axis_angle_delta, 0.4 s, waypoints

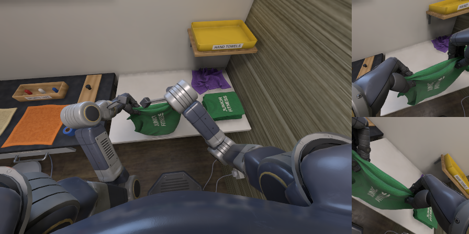R 424 -30 1073, 2 -5 -100, 100 6 2, 2, tips 15 35 126, 22 53 126, 2 51 127, -13 48 122, -28 49 110. L 415 125 1072, 4 -42 -91, -100 -6 -2, 2, tips 15 -35 125, 21 -52 126, 1 -52 126, -13 -47 121, -27 -49 109. Base. Head -6 60. Camera 99 -6 1537, 49 -5 -87, -11 -99 0

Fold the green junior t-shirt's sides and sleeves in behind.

right position: 0.6 -4.1 0.0; rotation: -0.13 -0.62 -0.77 1.8; gripper: 0.0; thumb: 0.6 5.0 -3.0; index: -0.4 -2.8 -1.5; middle: 0.3 -1.7 -0.9; ring: 0.0 0.0 -0.1; little: 0.0 0.1 0.0
left position: -0.4 -4.0 0.0; rotation: -0.06 -0.63 -0.77 1.6; gripper: 0.0; thumb: 0.7 -4.8 -2.8; index: -0.3 2.8 -1.5; middle: 0.3 1.4 -0.8; ring: 0.0 0.0 0.0; little: 0.0 0.0 0.0
base: 0.1 0.0 0.0
